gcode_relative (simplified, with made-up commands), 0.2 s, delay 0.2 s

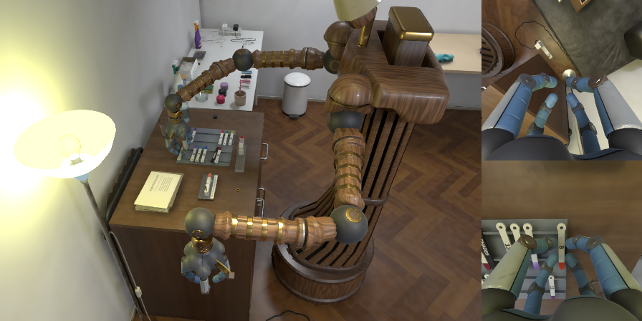R 811 19 883, 0 0 -100, 72 -70 0, 28, tips 0 -24 179, 24 0 179, 0 24 179, -24 0 179. L 502 780 1017, 0 0 -100, -17 99 0, 33, tips 0 26 179, 26 0 179, 0 -26 178, -27 0 179. Base. Camera 311 1361 2062, 10 -74 -67, -99 -14 0

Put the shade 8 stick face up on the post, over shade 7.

T1 G91 G1 X0.3 Y0.0 Z-1.7 A-0.1 B-0.4 C0.0 S27.5
T2 G91 G1 X0.0 Y0.0 Z0.0 A0.0 B0.0 C0.0 S32.9
